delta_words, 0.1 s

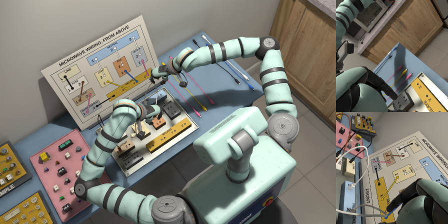R -111 1093 730, -17 98 7, -98 -17 12, 11, tips 13 22 105, 13 56 106, 5 36 62. L -116 1071 544, -1 100 4, -78 2 -63, 11, tips 13 -23 104, 13 -56 105, 6 -36 63. Base. Camera 1289, -6 88 47, 100 6 0

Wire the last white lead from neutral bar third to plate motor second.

R left 2 up 4 away 7 tipaway 7 ccw 6 tipright 2 open 1t500500500i500500500m500500500 L right 20 down 2 away 8 tipnear 4 cw 1 tipright 3 close 1t500499500i500501500m500500500 B500500500
